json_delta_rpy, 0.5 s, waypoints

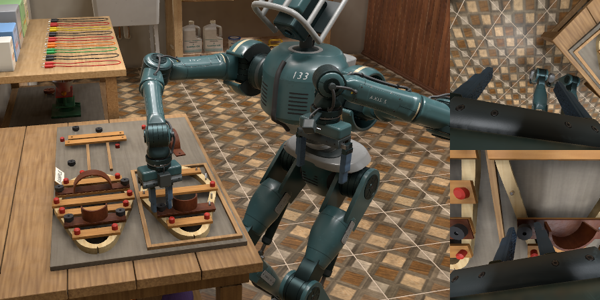R 524 -77 62, 0 1 -100, -96 29 0, 33. L 380 342 274, 0 0 -100, 0 -100 0, 110. Base. Camera 1371 1055 855, -63 -66 -41, -72 69 0

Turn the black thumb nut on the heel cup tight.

{"right": {"position": {"x": 0.2, "y": -1.1, "z": -0.1}, "rotation": {"roll": -0.1, "pitch": -0.7, "yaw": 58.8}}, "left": {"position": {"x": -0.1, "y": 0.0, "z": 0.1}}, "base": {"forward": -0.1, "left": -0.1, "turn_left": 0.0}}
